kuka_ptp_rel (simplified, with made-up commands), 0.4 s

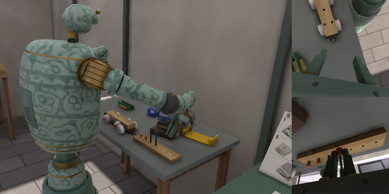R joints 69 30 -74 61 138 -136 -93, 464 -248 75, -53 5 -84, -10 -99 1, 13. L joints 67 70 -58 109 141 -117 -43, 394 326 224, -17 -29 -94, -87 49 0, 60. Torso joints 355. Base. Camera -390 -1079 658, 60 73 -31, 78 -62 4

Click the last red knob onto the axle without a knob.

R: PTP_REL {A1 8.60, A2 4.01, A3 -5.27, A4 7.31, A5 12.90, A6 -4.95, A7 9.06}
R: GRIP(0.0)
L: PTP_REL {A1 0.02, A2 -0.07, A3 -0.02, A4 -0.09, A5 0.01, A6 -0.05, A7 0.00}
